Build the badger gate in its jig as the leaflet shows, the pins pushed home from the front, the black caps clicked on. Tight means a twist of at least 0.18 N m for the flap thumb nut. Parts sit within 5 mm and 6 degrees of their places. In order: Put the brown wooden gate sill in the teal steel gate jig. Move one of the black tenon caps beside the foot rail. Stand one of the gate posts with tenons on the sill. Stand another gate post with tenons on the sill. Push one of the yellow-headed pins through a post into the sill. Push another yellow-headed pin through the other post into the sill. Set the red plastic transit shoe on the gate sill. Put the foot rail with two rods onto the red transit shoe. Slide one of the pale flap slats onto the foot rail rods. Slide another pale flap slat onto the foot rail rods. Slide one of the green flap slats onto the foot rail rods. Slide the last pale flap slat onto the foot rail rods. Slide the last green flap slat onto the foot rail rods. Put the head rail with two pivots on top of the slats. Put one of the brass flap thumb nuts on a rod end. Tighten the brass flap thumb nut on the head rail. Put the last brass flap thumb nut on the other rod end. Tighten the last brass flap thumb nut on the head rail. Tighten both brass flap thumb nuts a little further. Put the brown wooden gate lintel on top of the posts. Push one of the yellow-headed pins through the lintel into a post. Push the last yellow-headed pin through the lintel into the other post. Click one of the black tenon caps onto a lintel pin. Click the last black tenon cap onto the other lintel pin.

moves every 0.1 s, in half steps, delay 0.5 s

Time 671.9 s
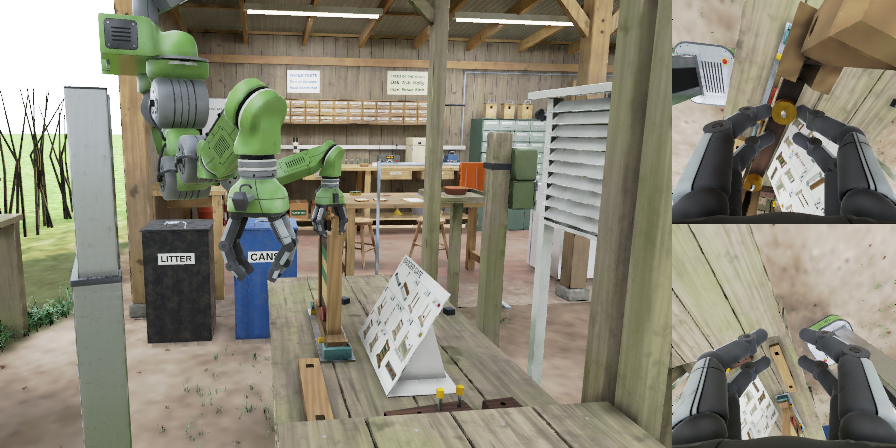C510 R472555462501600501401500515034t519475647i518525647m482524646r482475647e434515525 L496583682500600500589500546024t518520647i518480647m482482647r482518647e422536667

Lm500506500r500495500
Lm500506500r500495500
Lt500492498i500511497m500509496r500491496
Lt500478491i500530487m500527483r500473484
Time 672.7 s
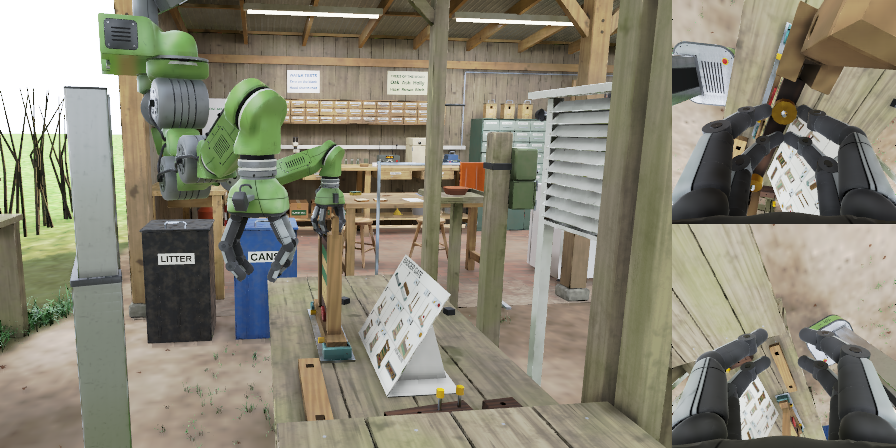C510 R472555462501600501401500515034t519475647i518525647m482524646r482475647e434515525 L496583682500600500589500546026t518521647i518479647m482494647r482507647e422536667

Lt501467481
hold
hold
hold
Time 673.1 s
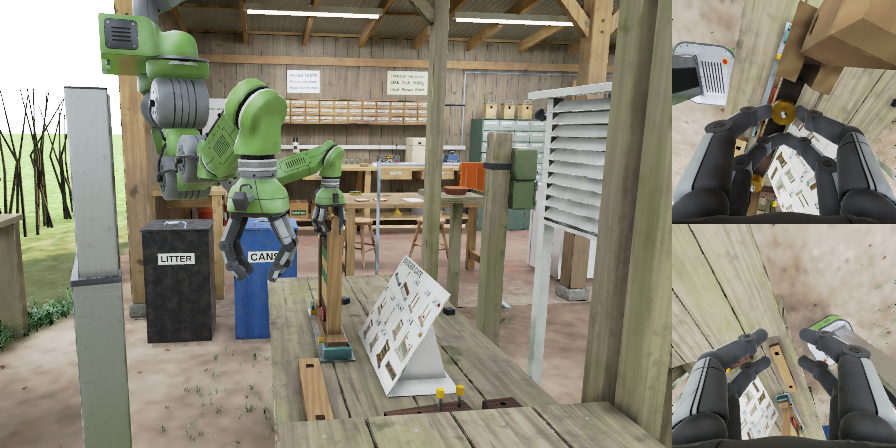C510 R472555462501600501401500515034t519475647i518525647m482524646r482475647e434515525 L496583682499600500589501546019t518517646i518482646m482496645r482505645e422536667

L494498501501508498500
L494498501501518498500
L493496499500520500500
L493498499500520500500
hold
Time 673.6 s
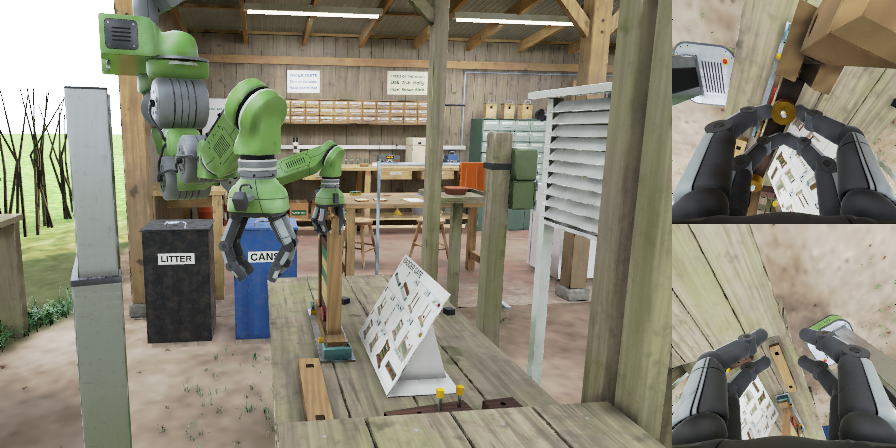C510 R472555462501600501401500515034t519475647i518525647m482524646r482475647e434515525 L496583682499600500589501546019t519517646i518482646m482496645r482505645e422536667

hold
hold
L497496500500506500500
L496496502500512500500
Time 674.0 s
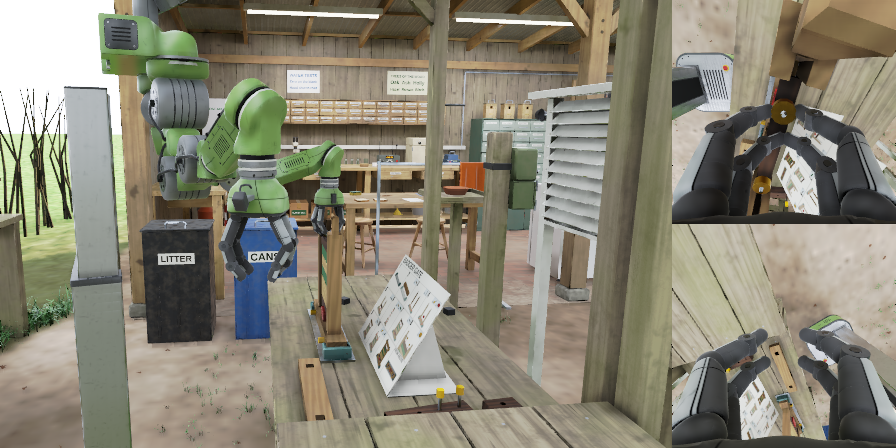C510 R472555462501600501401500515034t519475647i518525647m482524646r482475647e434515525 L495583681500600500594500535019t519517646i518482646m482496645r482505645e421536666

L494498501501512498500
L494498501501510498500
L496496502500506500500
Lt499468482i501546469
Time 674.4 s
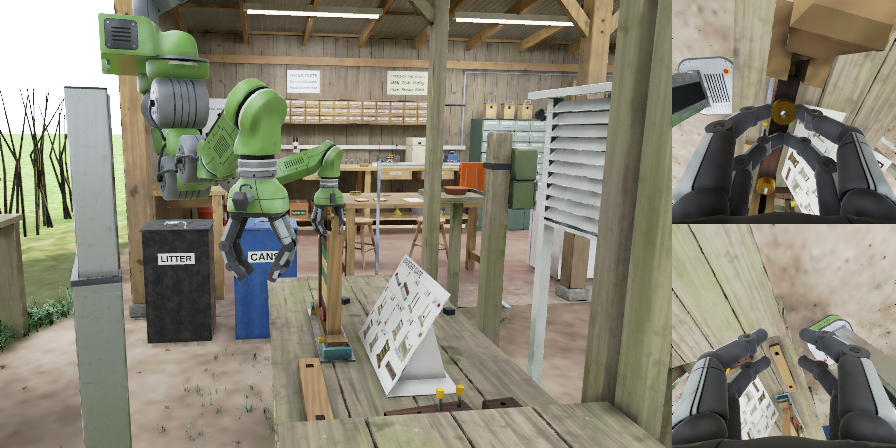C510 R472555462501600501401500515034t519475647i518525647m482524646r482475647e434515525 L495583681500600500595500532019t519517646i518482646m482496645r482505645e421536666

L497498500i501546469
Li501546469
Li501546469
Li501546469
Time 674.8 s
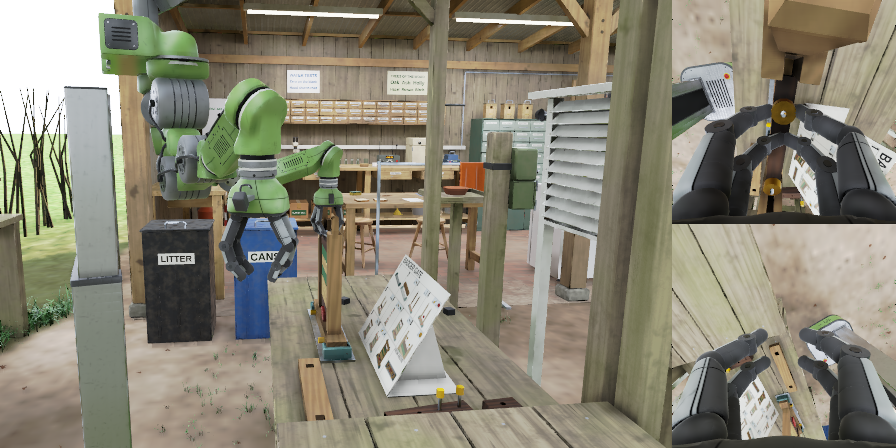C510 R472555462501600501401500515034t519475647i518525647m482524646r482475647e434515525 L495583681500600500597500524019t519517646i518482646m482496645r482505645e420536666

Li501546469
L497496500i501546469
Li502546469
Li502546469
Li502546469
Li502546469
L496496499500504500500i502546468
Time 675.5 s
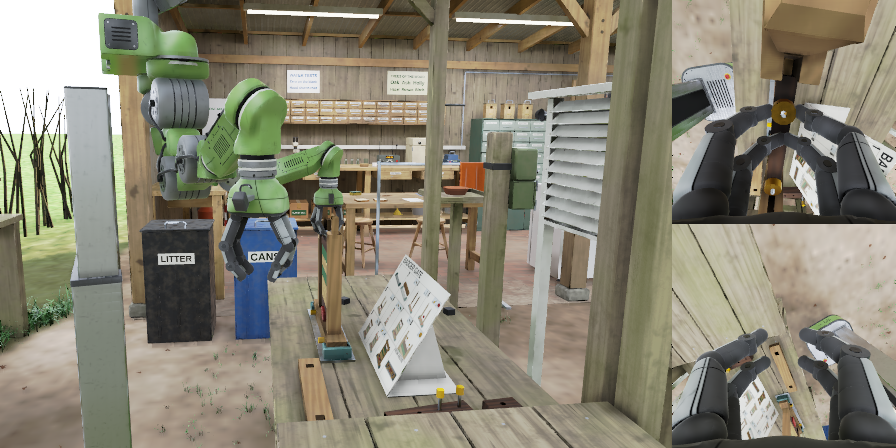C510 R472555462501600501401500515034t519475647i518525647m482524646r482475647e434515525 L495583681500600500597500524019t519517646i518482646m482496645r482505645e421535666

L494496501500508500500i502546468
L494496501501512498500i502546468
L496498502501512498500i502546468
L497496500500510500500i502546468
Li502546469
Li502546469
Li502546468
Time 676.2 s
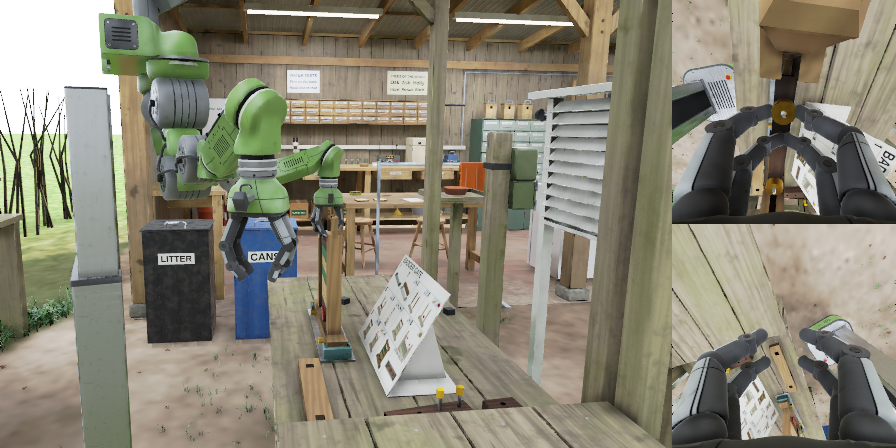C510 R472555462501600501401500515034t519475647i518525647m482524646r482475647e434515525 L495583681500600500598500521019t519517646i518482646m482496645r482505645e420535666

Li502546468
Li502546468
Li502546468
Li503546468
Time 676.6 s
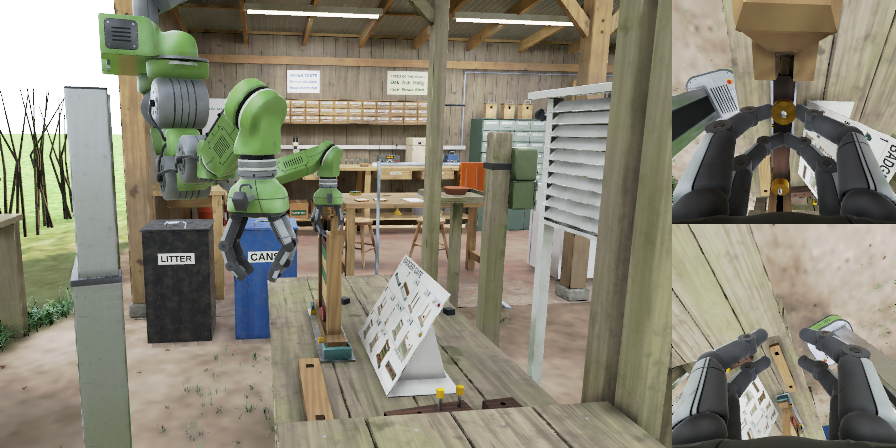C510 R472555462501600501401500515034t519475647i518525647m482524646r482475647e434515525 L495583681500600500599500514019t519517646i518482646m482496645r482505645e420535666

Lt499468482i503546468
Li503546468
Li503546468
Li503546468
Li503546468
L494496501500506500500i503546468
L494496501500510500500i503546468
L494496501501512498500i503546468
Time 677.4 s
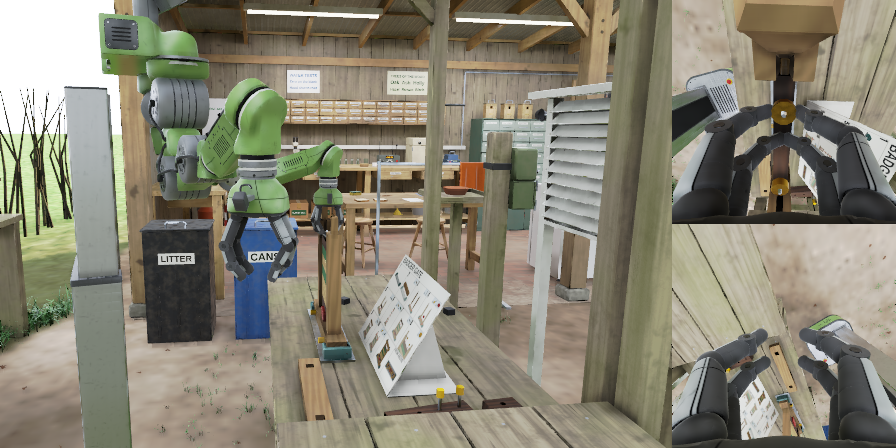C510 R472555462501600501401500515034t519475647i518525647m482524646r482475647e434515525 L495583681500600500599500515019t519517646i518482646m482496645r482505645e420535666

L494496501501510498500i503546468
L496496502500506500500i503546468
Li503546468
Li503546468
Li503546468
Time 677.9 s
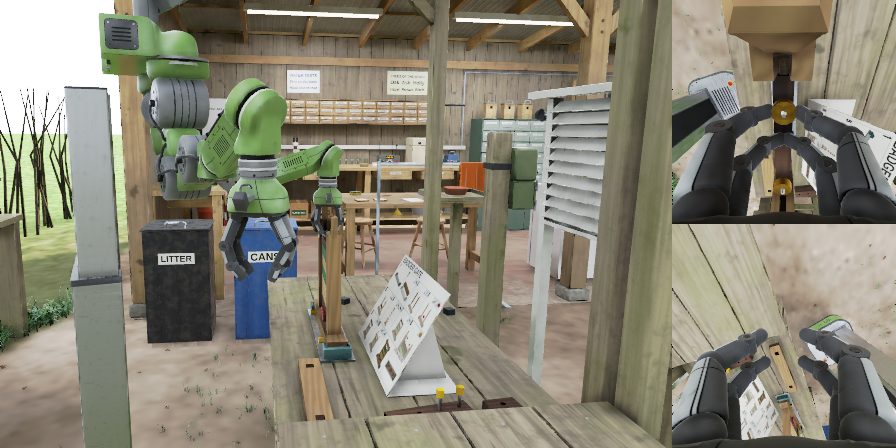C510 R472555462501600501401500515034t519475647i518525647m482524646r482475647e434515525 L494583681500600500600500510019t518517646i518482646m482496645r482505645e420535666

L497496500500502500500i503546468
L496496499500506500500i503546468
L494496501501510498500i503546468
L494496501501512498500i503546468
L494496501500512500500i503546468
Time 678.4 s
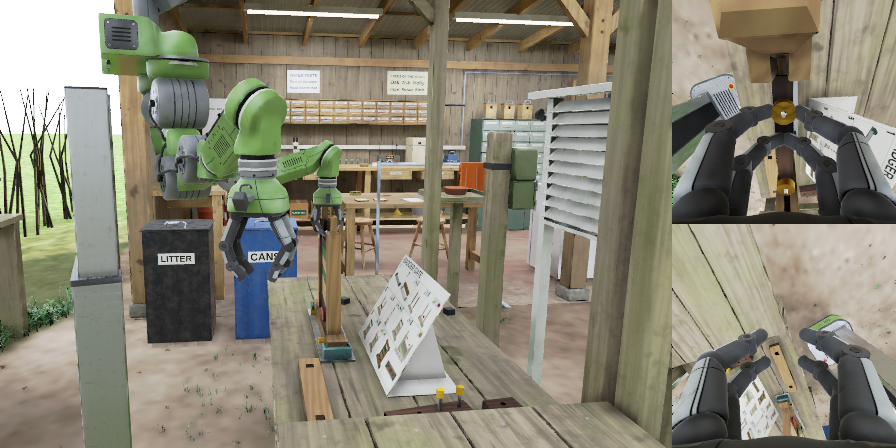C510 R472555462501600501401500515034t519475647i518525647m482524646r482475647e434515525 L494583681500600500600500506019t518517646i518482646m482496645r482505645e420535666

Li503546468
Li503546468
Li503546468
Li503546468
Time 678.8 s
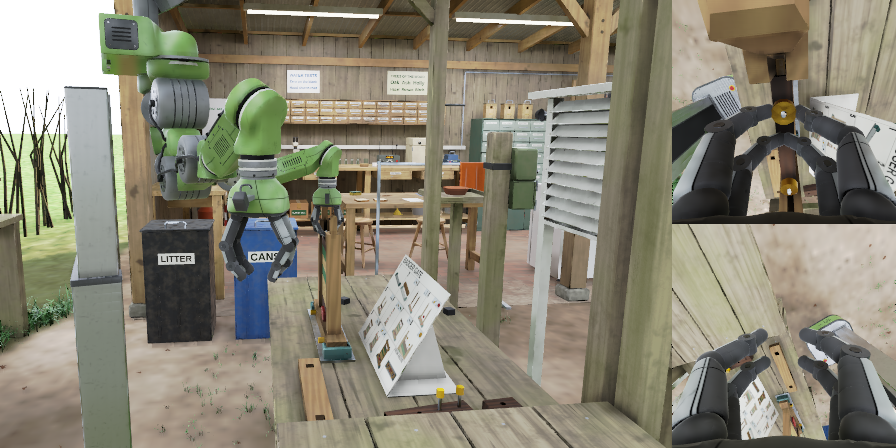C510 R472555462501600501401500515034t519475647i518525647m482524646r482475647e434515525 L494583681500600500600500502019t518517646i518482646m482496645r482505645e419535666

L497496500500502500500i503546468
L496496502500506500500i503546468
L496496502501510498500i503546468
L494496501501512498500i503546468
L494496501500512500500i503546468
Li503546468
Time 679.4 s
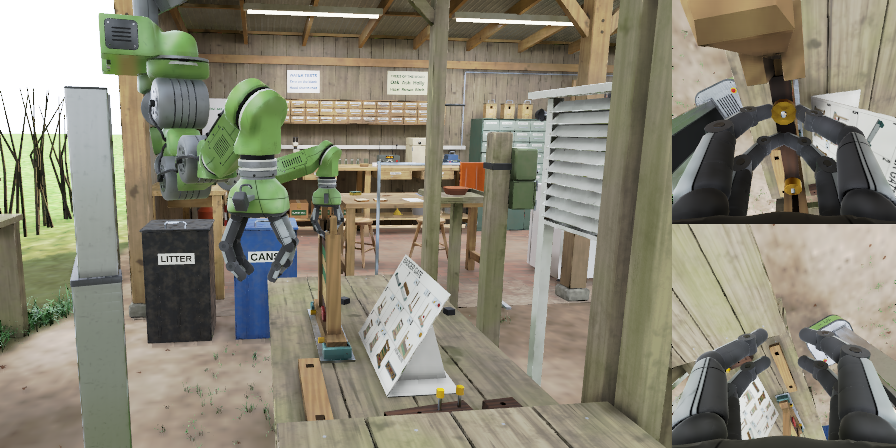C510 R472555462501600501401500515034t519475647i518525647m482524646r482475647e434515525 L494583681500600500600500498019t518517646i518482646m482496645r482505645e419535666

Li503546468
Li503546468
Li503546468
L497496500500502500500i503546467
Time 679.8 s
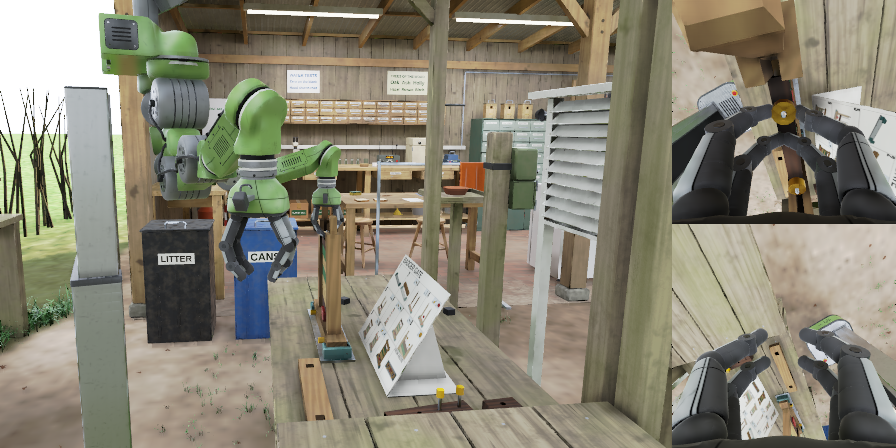C510 R472555462501600501401500515034t519475647i518525647m482524646r482475647e434515525 L494583681500600500600500492019t518517646i518482646m482496645r482505645e419535666

L496496502500506500500i503546467
L494496501501510498500i503546468
L494496501501512498500i503546468
L494496501500512500500i503546468
Li503546468
Li503546468
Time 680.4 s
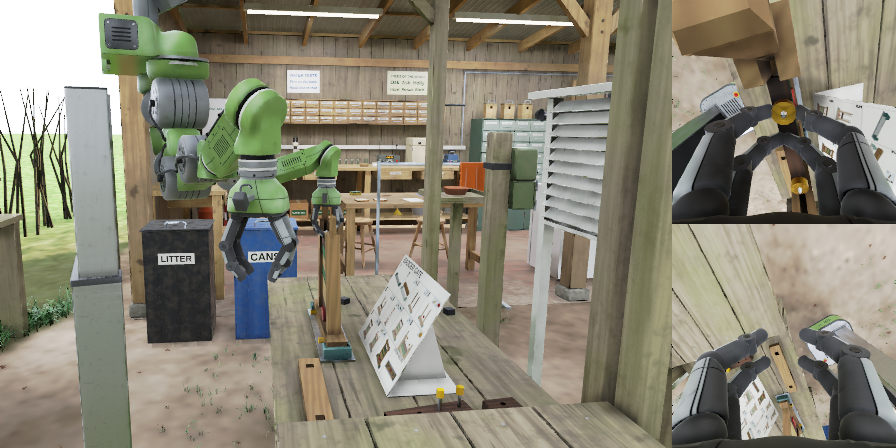C510 R472555462501600501401500515034t519475647i518525647m482524646r482475647e434515525 L493583681500600500599500489019t518517646i518482646m482496645r482505645e419534666

Li503546468
Li504546468
Li504546468
L497496500501502498500i504546468
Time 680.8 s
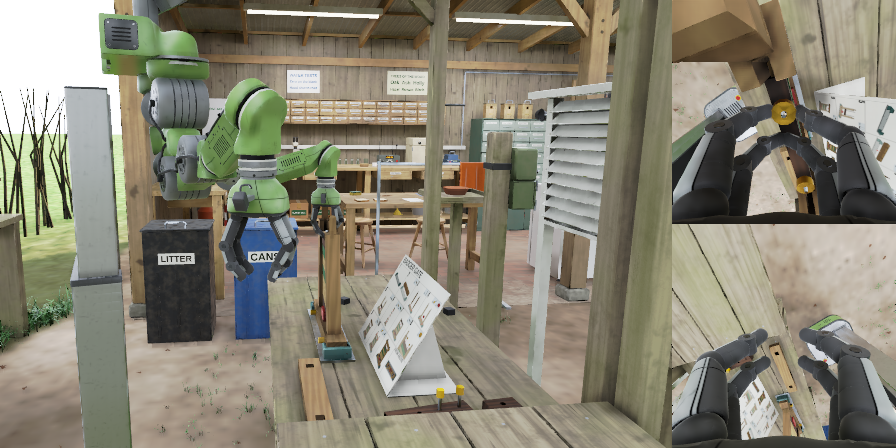C510 R472555462501600501401500515034t519475647i518525647m482524646r482475647e434515525 L493583681500600500598500481019t519517646i518482646m482496645r482505645e418534666

L496496502501506498500i504546468
L494496501500510500500i504546468
L494496501500512500500i504546467
L496496502500512500500i504546468
L496496502500508500500i504546468
Li504546468
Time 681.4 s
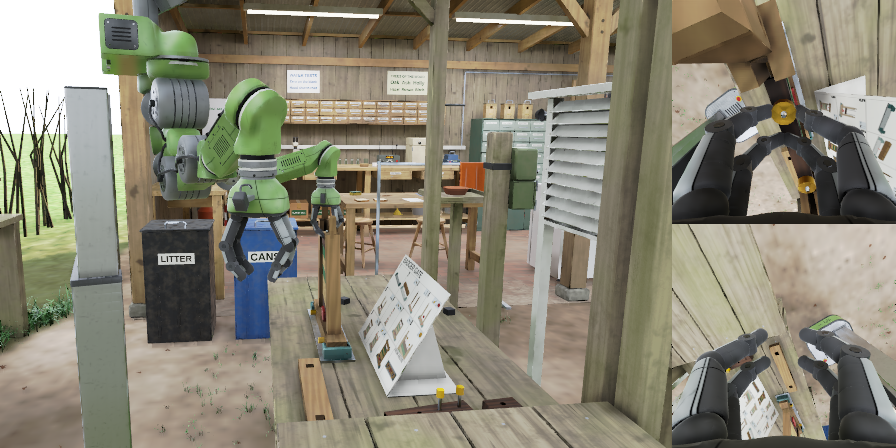C510 R472555462501600501401500515034t519475647i518525647m482524646r482475647e434515525 L493583681500600500598500480019t519517646i518482646m482496645r482505645e418534666

Li504546467
Li504546467
Li504546468
L494496501501506498500i504546468
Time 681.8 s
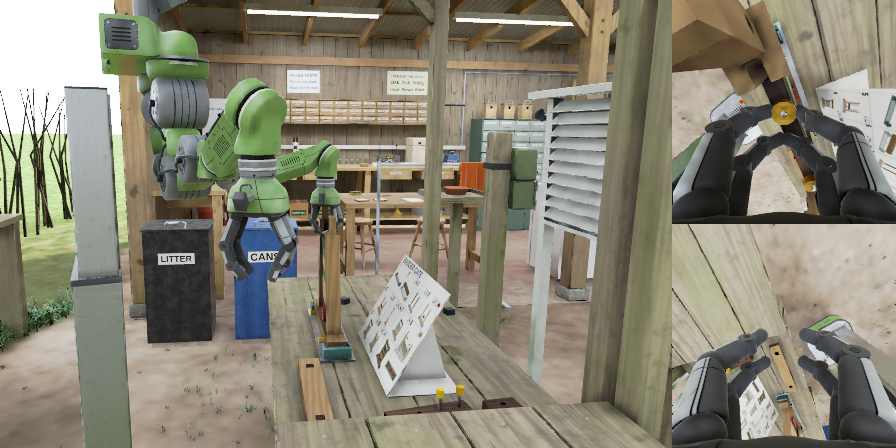C510 R472555462501600501401500515034t519475647i518525647m482524646r482475647e434515525 L493583681500600500596500472019t519517646i518482646m482496645r482505645e418534666

L494496501501510498500i504546468
L496496502500512500500i504546468
L496496502500512500500i504546468
L496496502500508500500i504546467
Li504546468
Li504546468
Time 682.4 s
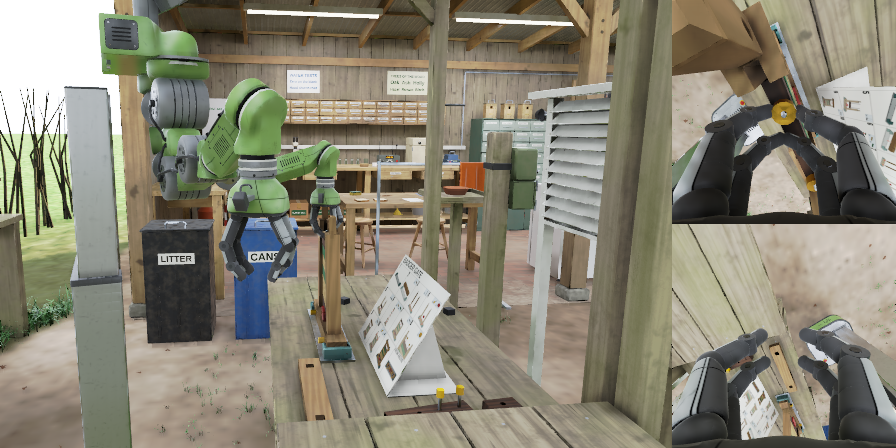C510 R472555462501600501401500515034t519475647i518525647m482524646r482475647e434515525 L492583681500600500595500470019t519517646i518482646m482496645r482505645e418534666

Li504546468
L497496500501502498500i504546467
L494496501501506498500i504546467
L494496501500510500500i504546468
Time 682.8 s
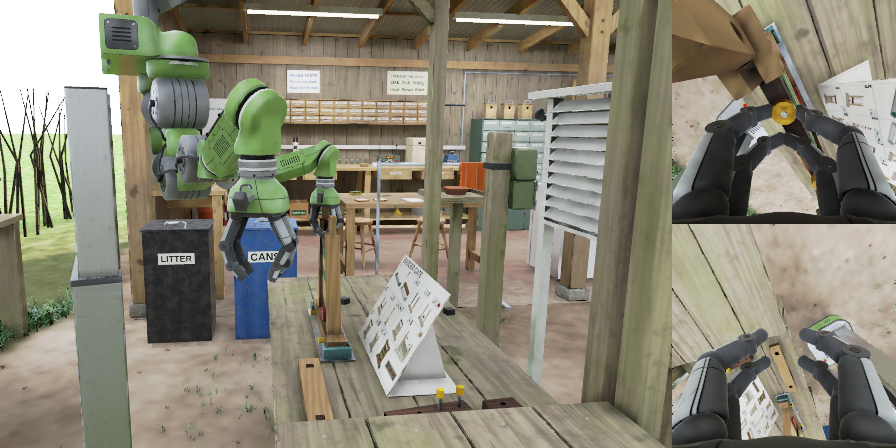C510 R472555462501600501401500515034t519475647i518525647m482524646r482475647e434515525 L492583681500600500593500464019t519517646i518482646m482496645r482505645e417534666

L496496502500512500500i504546468
L496496502500512500500i504546468
L496496502500508500500i504546468
Li504546468
Li504546468
Li504546468
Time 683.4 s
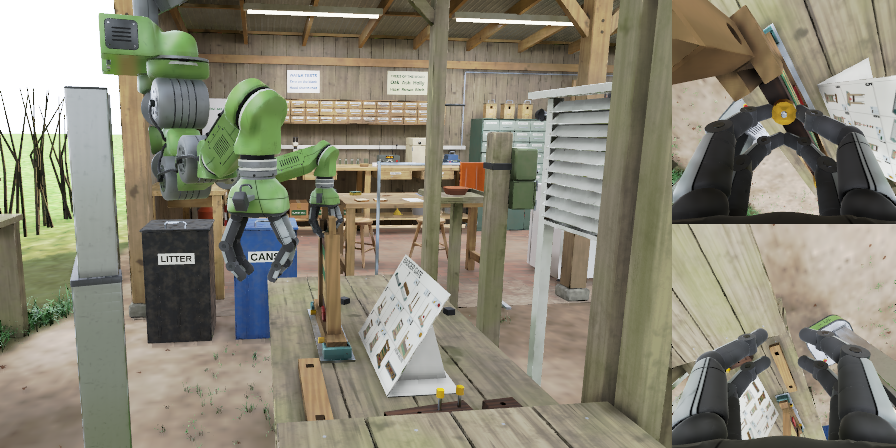C510 R472555462501600501401500515034t519475647i518525647m482524646r482475647e434515525 L492583681500600500592500461019t519517646i518482646m482496645r482505645e417533666

L497496500501502498500i504546467
L494496501501506498500i504546467
L494496501500510500500i505546468
L496496502500512500500i505546468
L496496502500512500500i505546467
L494496501500508500500i505546467
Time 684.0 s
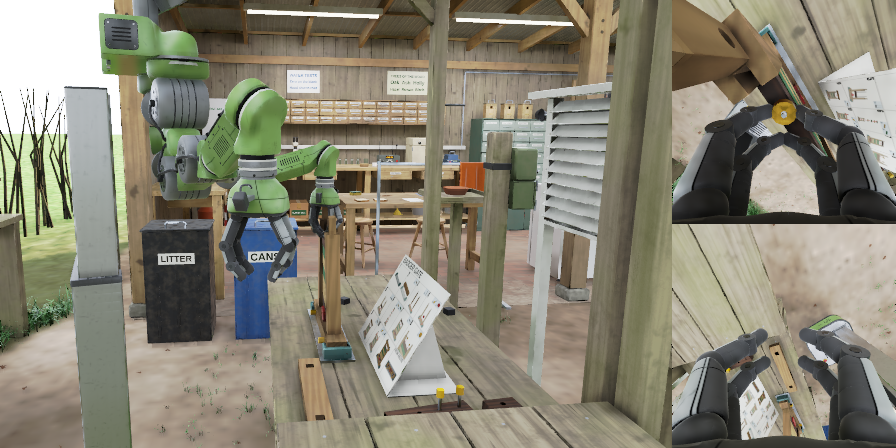C510 R472555462501600501401500515034t519475647i518525647m482524646r482475647e434515525 L492583681500600499590500456019t519517646i518482646m482496645r482505645e417533666

Li505546467
L497496500501502498500i505546468
Li505546468
Li505546467
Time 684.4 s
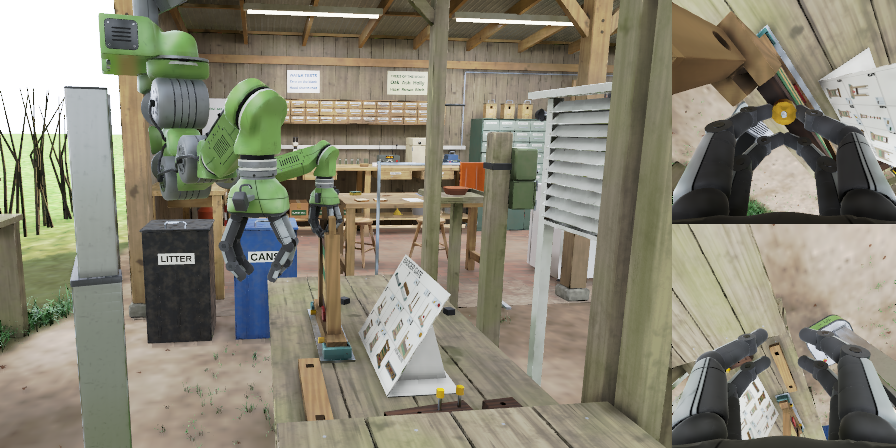C510 R472555462501600501401500515034t519475647i518525647m482524646r482475647e434515525 L492583682500600500587500451019t519517646i518482646m482496645r482505645e417533666

Lt499475488i503538478m500534476r500466476
Lt500491497i502514495m500513494r500487494
Lt500501500i500500501m500500501r500500501
Lt500501500i500499500m500499500r500501500
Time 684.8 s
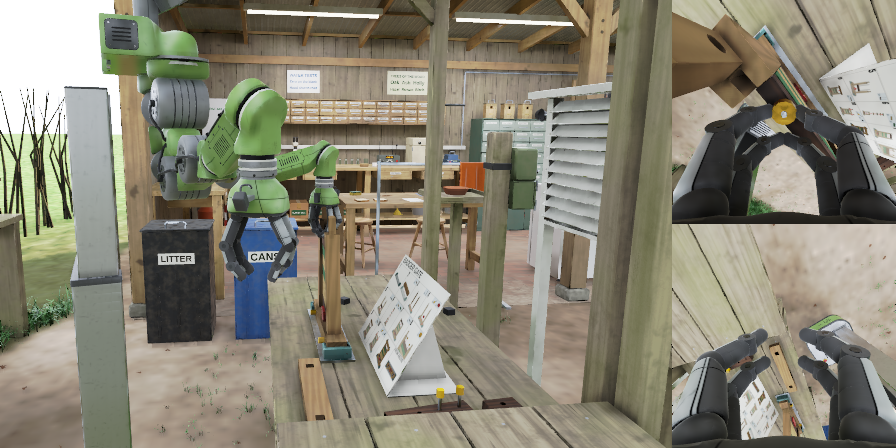C510 R472555462501600501401500515034t519475647i518525647m482524646r482475647e434515525 L492583682500600500585500448019t519517646i518482646m482496645r482505645e417533666

Lt500501499i500499499m500499499r500501499
Lt500501499i500498499m500499499r500501499
Lt500505500i500495500m500494500r500506500
Lt499509500i500492500m500485500r500515500
Lt499506501i500495501m500484501r500515501
Lt500502500i500499500
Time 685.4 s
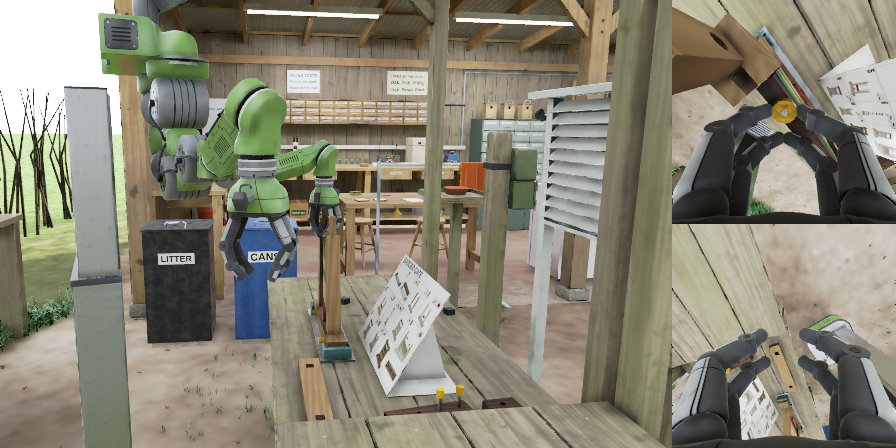C510 R472555462501600501401500515034t519475647i518525647m482524646r482475647e434515525 L492583682500600500585500448023t519520646i518480647m482494647r482507647e417533666

L497500500500494500500t500498500i500502500
L501498498500460500500t500497500
L507498498500424500500r500501500
L511498499500408500500
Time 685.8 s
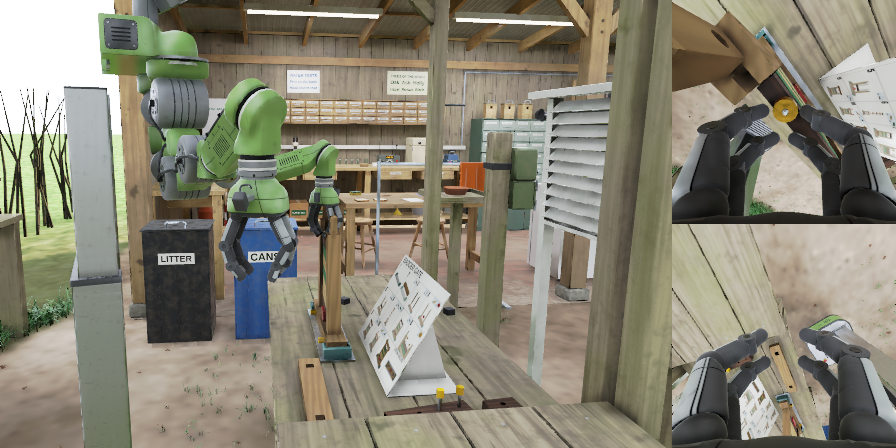C510 R472555462501600501401500515034t519475647i518525647m482524646r482475647e434515525 L492583682500600500585500448036t519527646i518474646m482484646r482516646e417533666

L513500500500406500500
L513498503500406500500
L511498506500406500500
L508498509501406498500
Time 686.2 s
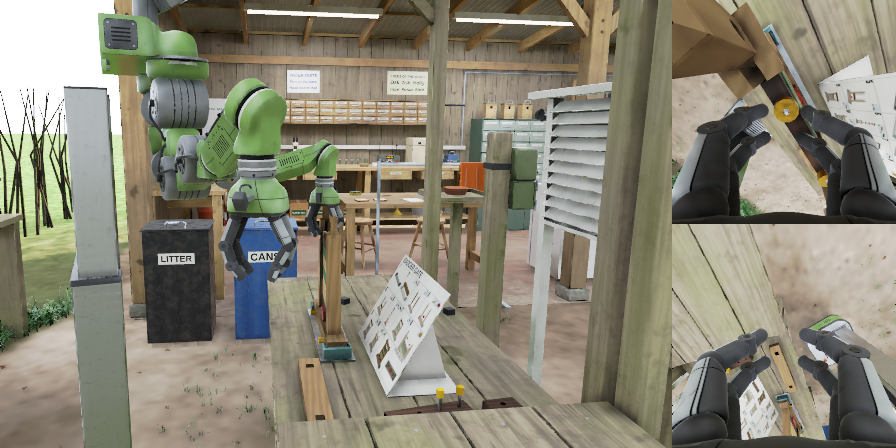C510 R472555462501600501401500515034t519475647i518525647m482524646r482475647e434515525 L492583681500600500594500466034t518525646i518475646m482476647r482524647e417533666

L508498509501414498500
L502498507498446499500
hold
L497500500500498500500
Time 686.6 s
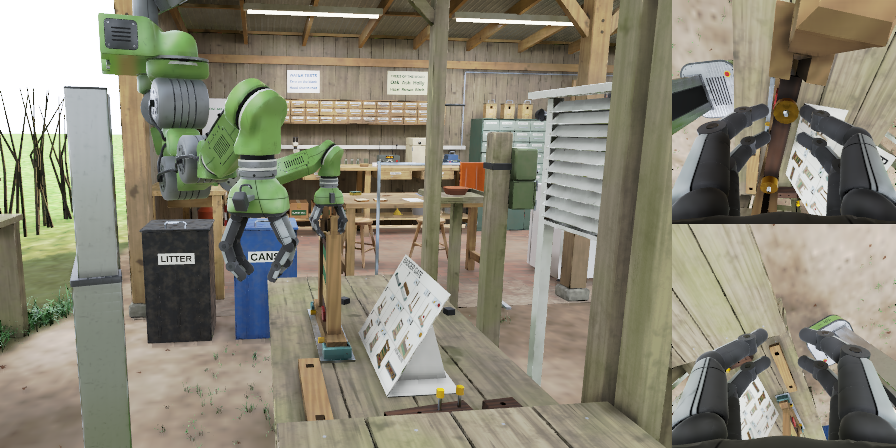C510 R472555462501600501401500515034t519475647i518525647m482524646r482475647e434515525 L496583681500600500593500536033t518525646i518475646m482476647r482524647e421536666

hold
Lt500498500i500502500m500503500r500497500
L499500502t500496500i500505500m500505500r500495500
L500502503500502500500t500496500
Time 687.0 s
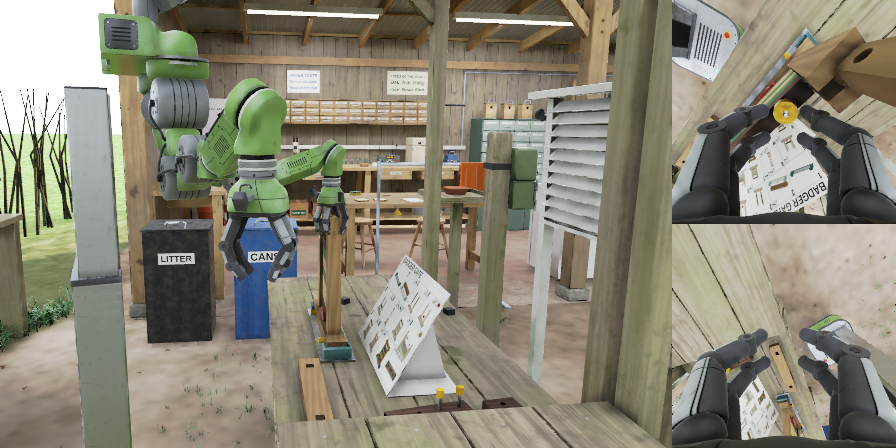C510 R472555462501600501401500515034t519475647i518525647m482524646r482475647e434515525 L497582683500600500564500577033t518525646i518475646m482476647r482524647e423537667

L500500503500504500500t500500501i500501500m500502500r500499500
L497498500500510500500t500493498i500510497m500512496r500489496
L492498497500540500500t500482493i500525490m500526489r500475489
L488500493500574500500t500474487i500537480m500535480r500464480
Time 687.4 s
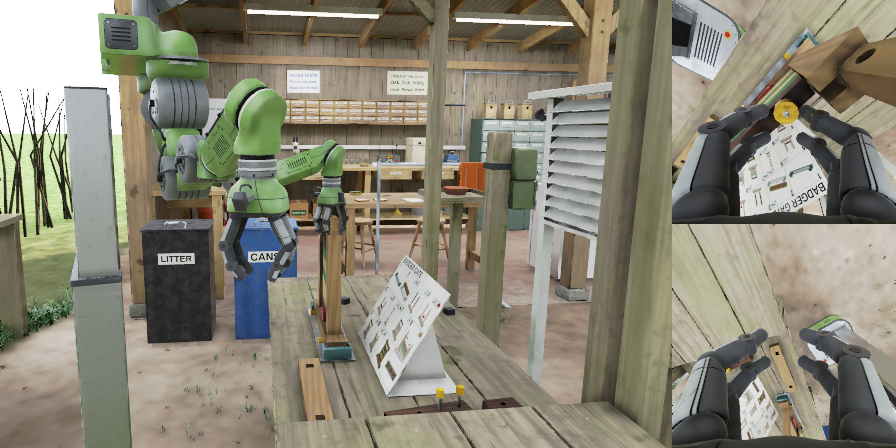C510 R472555462501600501401500515034t519475647i518525647m482524646r482475647e434515525 L497583682500600500564500577031t518523646i518476646m482477647r482523647e424537667

L484498495501590498500t500479491i500531485m500521489r500479489
L481498498501596498500t500486495i500523491m500509496r500490496
L483498502500598500500t500492497i500516494m500504499r500496499
L483498505499598502500t499494498i500511496m500500501r500500501
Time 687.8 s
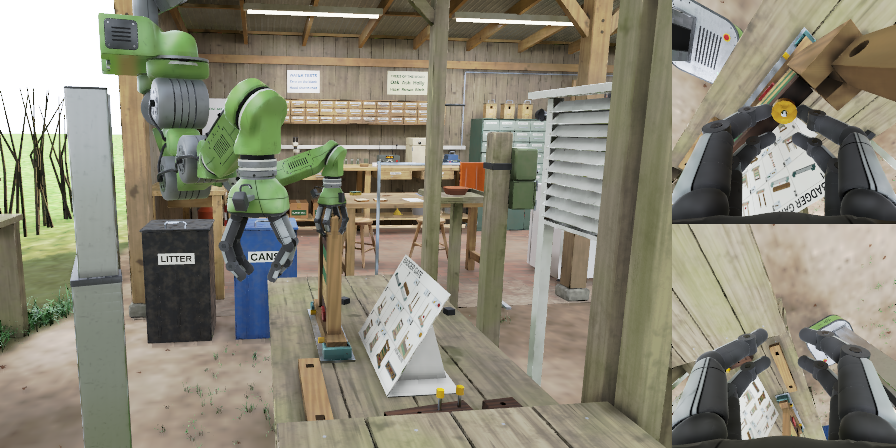C510 R472555462501600501401500515034t519475647i518525647m482524646r482475647e434515525 L498583682500600500570500572023t518520646i518480646m482487645r482514645e424537667

L483500505500598500500t499495498i500508497m500497501r500503501
L483500505500590500500t499496499i500505499m500495502r500505502
L489498501500556500500t500498500i500503500m500494502r500506502
L494498498500520500500t500499500i500502500m500494502r500506502
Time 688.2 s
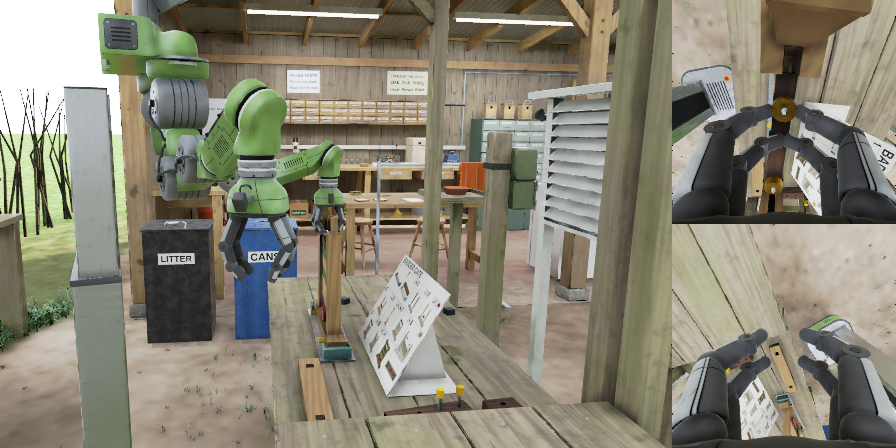C510 R472555461501600501401500515034t519475647i518525647m482524646r482475647e434515525 L495583681500600501599499512020t519518646i518482646m482495642r482506642e421536666

Lt499500500m500495501
L497500500i501502499r500504501
Li501501499m500497501
Lt500498499i501504499m500501500r500499500
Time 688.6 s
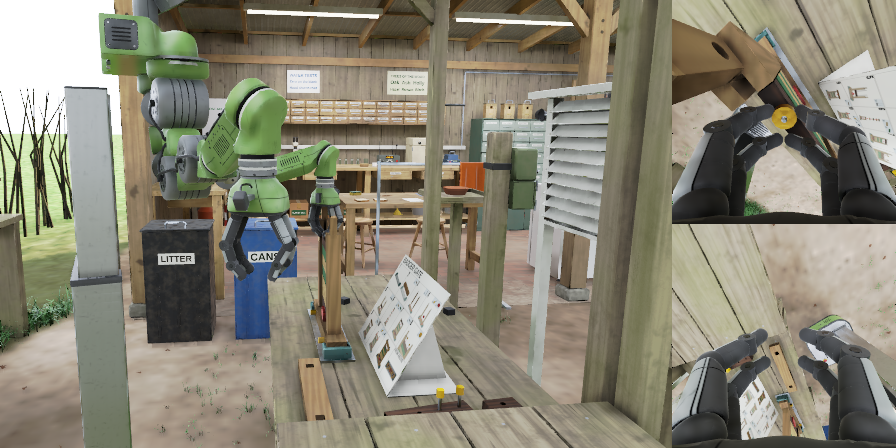C510 R472555462501600501401500515034t519475647i518525647m482524646r482475647e434515525 L492583682500600500585500448021t519519646i518481646m482491644r482510644e417534666

L497498500500494500500
L501498498500464500500t500499500i500501500m500501500r500499500
L508498496500432500500t500501500i500499500m500499500r500501500
L511500499500416500500t500501500i500498500m500498500r500503500
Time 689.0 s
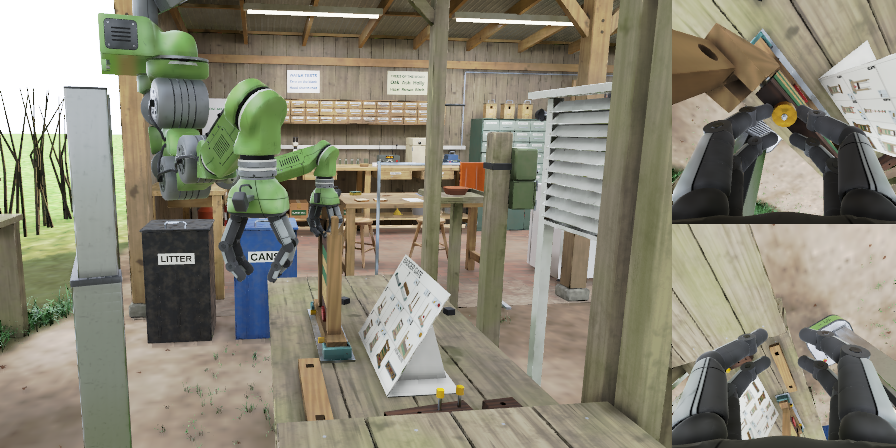C510 R472555462501600501401500515034t519475647i518525647m482524646r482475647e434515525 L492583682500600500583500444023t518520646i518481646m482485645r482515645e417533666

L511500499498414499500t500502500i500498500m500497500r500504500
L510500500498414499500t500503500i500497500m500496500r500504500
L510498503500414500500i500497500m500496500r500503500
L509498507500414500500r500502500
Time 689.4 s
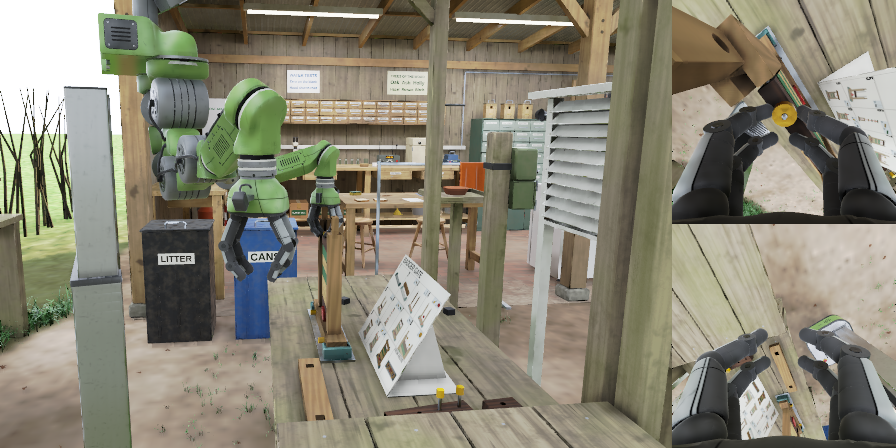C510 R472555462501600501401500515034t519475647i518525647m482524646r482475647e434515525 L493583681500600500592500461024t518520646i518481646m482486645r482514645e418534666

L507498508500420500500i500499500m500496500r500503500
L503498505500450500500r500503501
Lm500497501r500503501
hold
